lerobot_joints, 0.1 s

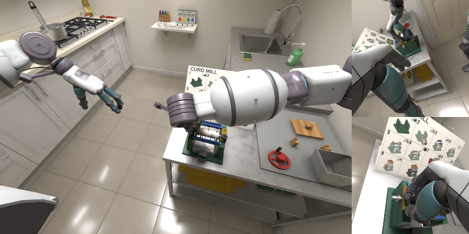R joints 95 26 -106 127 51 -103 132, 498 5 1035, 0 1 -100, 88 -48 0, 12, tips 18 42 152, 35 72 155, 8 78 154. L joints 60 84 -54 115 118 -71 -61, 472 385 1132, 1 0 -100, -9 100 0, 119, tips 21 14 152, 34 -130 154, 9 -130 155. Torso joints 568. Base. Camera 105 13 1546, 65 11 -75, 16 -99 0
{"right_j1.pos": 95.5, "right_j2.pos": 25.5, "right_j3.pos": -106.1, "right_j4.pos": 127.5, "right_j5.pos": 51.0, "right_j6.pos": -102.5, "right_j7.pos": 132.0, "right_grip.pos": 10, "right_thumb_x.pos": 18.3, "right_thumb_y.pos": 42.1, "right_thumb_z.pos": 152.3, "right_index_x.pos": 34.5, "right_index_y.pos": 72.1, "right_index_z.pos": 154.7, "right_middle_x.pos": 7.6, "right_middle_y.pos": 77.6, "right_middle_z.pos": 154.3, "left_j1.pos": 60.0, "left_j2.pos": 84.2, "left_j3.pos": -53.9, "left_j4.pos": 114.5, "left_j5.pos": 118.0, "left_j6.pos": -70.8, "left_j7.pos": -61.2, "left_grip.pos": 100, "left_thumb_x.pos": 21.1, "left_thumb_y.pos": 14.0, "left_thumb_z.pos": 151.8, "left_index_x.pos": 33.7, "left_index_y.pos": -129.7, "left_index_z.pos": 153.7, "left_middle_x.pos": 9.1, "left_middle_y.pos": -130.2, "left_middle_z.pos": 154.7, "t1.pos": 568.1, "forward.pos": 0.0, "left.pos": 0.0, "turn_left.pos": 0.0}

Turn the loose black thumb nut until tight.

{"right_j1.pos": 95.4, "right_j2.pos": 25.6, "right_j3.pos": -106.0, "right_j4.pos": 127.4, "right_j5.pos": 51.6, "right_j6.pos": -102.7, "right_j7.pos": 132.2, "right_grip.pos": 0, "right_thumb_x.pos": 21.8, "right_thumb_y.pos": 48.6, "right_thumb_z.pos": 150.3, "right_index_x.pos": 33.1, "right_index_y.pos": 68.1, "right_index_z.pos": 153.2, "right_middle_x.pos": 7.2, "right_middle_y.pos": 73.6, "right_middle_z.pos": 152.8, "left_j1.pos": 60.0, "left_j2.pos": 84.2, "left_j3.pos": -53.9, "left_j4.pos": 114.6, "left_j5.pos": 118.0, "left_j6.pos": -70.7, "left_j7.pos": -61.2, "left_grip.pos": 92, "left_thumb_x.pos": 21.2, "left_thumb_y.pos": 3.5, "left_thumb_z.pos": 153.4, "left_index_x.pos": 33.7, "left_index_y.pos": -124.0, "left_index_z.pos": 154.8, "left_middle_x.pos": 9.1, "left_middle_y.pos": -124.2, "left_middle_z.pos": 154.7, "t1.pos": 568.1, "forward.pos": 0.0, "left.pos": 0.1, "turn_left.pos": 0.0}
